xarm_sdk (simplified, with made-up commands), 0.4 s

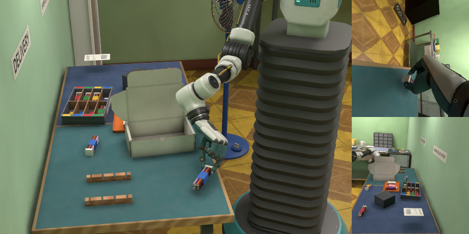R 628 -159 46, 50 -2 -87, 9 100 3, 10, tips 15 27 124, 16 59 125, 6 44 65, -10 41 57, -21 40 52. Base. Camera 1870 244 881, -82 -34 -46, -38 93 -1
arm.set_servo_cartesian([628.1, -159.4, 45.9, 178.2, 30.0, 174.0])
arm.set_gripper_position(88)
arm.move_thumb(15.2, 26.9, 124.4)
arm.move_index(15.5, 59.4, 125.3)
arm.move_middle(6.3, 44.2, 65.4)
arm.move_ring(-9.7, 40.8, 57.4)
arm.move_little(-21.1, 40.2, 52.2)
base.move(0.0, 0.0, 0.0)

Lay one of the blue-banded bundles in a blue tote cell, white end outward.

arm.set_servo_cartesian([605.3, -187.6, 138.4, 181.8, 30.1, 181.0])
arm.set_gripper_position(0)
arm.move_thumb(17.7, 49.7, 117.3)
arm.move_index(19.3, 39.7, 117.1)
arm.move_middle(6.4, 45.3, 63.0)
arm.move_ring(-10.1, 43.2, 55.7)
arm.move_little(-21.4, 41.8, 50.7)
base.move(0.0, -0.2, 0.0)
